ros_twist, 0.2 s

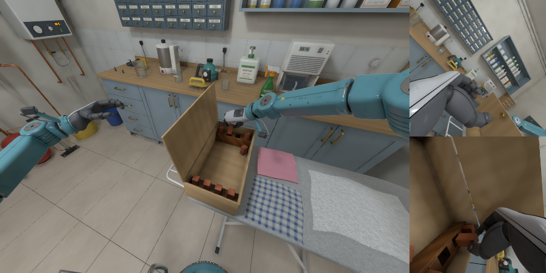R 653 -64 997, 50 -1 -86, 15 99 8, 8, tips 15 30 124, 15 62 125, 7 45 63. L 509 356 1147, -3 -99 13, -100 3 0, 47, tips 15 -16 124, 21 -78 126, 4 -78 125. Base. Head 6 43. Camera 141 8 1396, 73 7 -68, 10 -99 0

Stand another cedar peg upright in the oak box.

right_twist: {linear: {x: 0.004, y: 0.001, z: -0.007}, angular: {x: 0.00, y: 0.00, z: -0.05}}
right_gripper: {position: 0.000}
right_thumb: {thumb_x: 0.000, thumb_y: 0.000, thumb_z: 0.000}
right_index: {index_x: 0.000, index_y: 0.000, index_z: 0.000}
right_middle: {middle_x: 0.000, middle_y: 0.000, middle_z: 0.000}
left_twist: {linear: {x: 0.000, y: 0.000, z: 0.000}, angular: {x: 0.00, y: 0.00, z: 0.00}}
left_gripper: {position: 0.047}
left_thumb: {thumb_x: 0.000, thumb_y: 0.000, thumb_z: 0.000}
left_index: {index_x: 0.000, index_y: 0.000, index_z: 0.000}
left_middle: {middle_x: 0.000, middle_y: 0.000, middle_z: 0.000}
cmd_vel: {linear: {x: 0.000, y: 0.000}, angular: {z: 0.00}}
head: {pan: 0.00, tilt: 0.00}
